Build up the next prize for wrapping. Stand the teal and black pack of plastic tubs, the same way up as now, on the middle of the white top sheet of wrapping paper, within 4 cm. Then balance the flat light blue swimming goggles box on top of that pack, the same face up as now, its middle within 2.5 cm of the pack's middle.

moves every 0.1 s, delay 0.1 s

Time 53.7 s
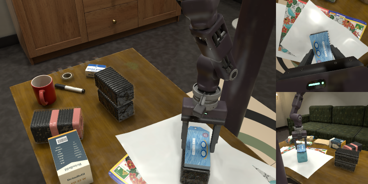C540 R540658376498599486401500517068e523536367

hold
hold
R501502500500500499522
hold
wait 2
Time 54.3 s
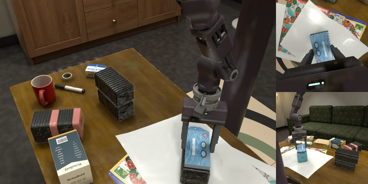C540 R540658376497599486401500517068e523536367

hold
hold
R500497500e495498501
R500491500e489494503
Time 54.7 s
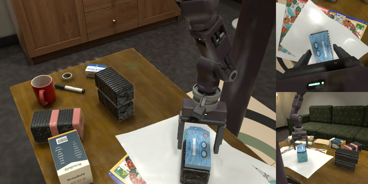C540 R540659376498599486401500517090e523536368

R500480501e485486501
R500466503e486474497
R502457507e488468496
R503455513e488468497
